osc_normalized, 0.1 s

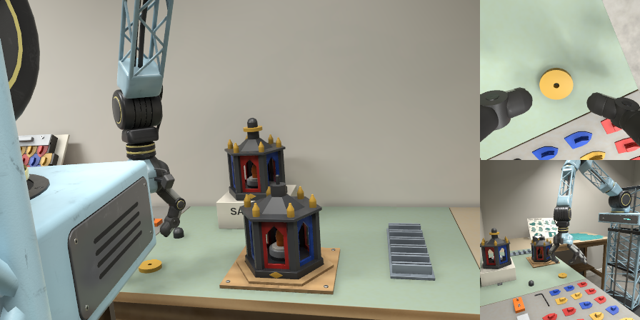R 701 83 81, 1 3 -100, -73 68 2, 55, tips 0 -40 163, 30 124 157, 0 38 165, -30 124 157. Camera -205 -253 423, 97 13 -20, 12 -99 -8

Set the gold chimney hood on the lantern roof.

[0.028, 0.029, -0.052, -0.016, 0.007, 0.013, 0.28, 0.000, 0.000, 0.000, 0.000, 0.000, 0.000, 0.000, 0.000, 0.000, 0.000, 0.000, 0.000]
